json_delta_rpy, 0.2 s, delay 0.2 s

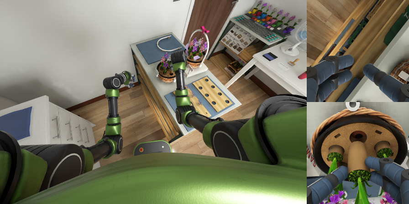R 709 -255 175, 44 15 -89, -32 95 0, 24, tips 0 -21 145, 12 18 146, -12 22 147. L 612 91 152, 33 -24 -91, 74 -53 41, 13, tips 0 16 145, 12 -14 146, -12 -15 146. Base. Camera 97 -7 804, 44 -6 -89, -13 -99 0

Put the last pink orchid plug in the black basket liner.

{"right": {"position": {"x": -0.2, "y": 0.5, "z": 0.2}, "rotation": {"roll": -0.1, "pitch": -0.4, "yaw": 0.0}, "grip": 0.07}}
